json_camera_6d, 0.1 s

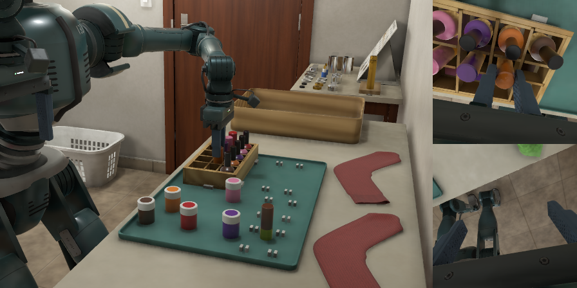R -293 -1 737, -2 94 33, -46 29 -84, 110. L 5 16 1279, -2 94 33, -30 31 -90, 23. Base. Camera 520, 2 -94 -33
{"right": {"position": [-0.293, -0.001, 0.737], "rotation": [0.888, 0.168, -0.427, -0.459, 0.290, -0.840], "gripper": 0.110}, "left": {"position": [0.005, 0.016, 1.279], "rotation": [0.953, 0.115, -0.282, -0.304, 0.313, -0.900], "gripper": 0.023}, "base": [0.000, 0.000, 0.000]}

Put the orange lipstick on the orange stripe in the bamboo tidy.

{"right": {"position": [-0.293, -0.001, 0.737], "rotation": [0.888, 0.168, -0.428, -0.459, 0.290, -0.840], "gripper": 0.110}, "left": {"position": [0.005, 0.016, 1.279], "rotation": [0.953, 0.116, -0.282, -0.304, 0.313, -0.900], "gripper": 0.039}, "base": [0.000, 0.000, 0.000]}
